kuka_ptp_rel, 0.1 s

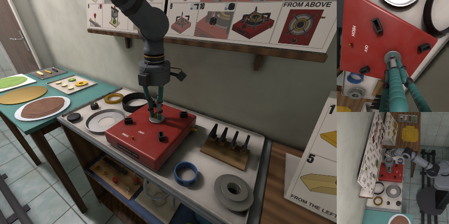R joints -31 49 60 72 -15 55 171, 634 -60 93, 0 0 -100, 40 92 0, 21. Torso joints 830. Base. Camera 250 -372 434, 69 46 -56, 56 -83 0

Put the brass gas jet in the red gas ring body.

PTP_REL {A1 -0.16, A2 0.30, A3 -0.12, A4 0.26, A5 0.27, A6 -0.35, A7 -0.05}
GRIP(0.5)
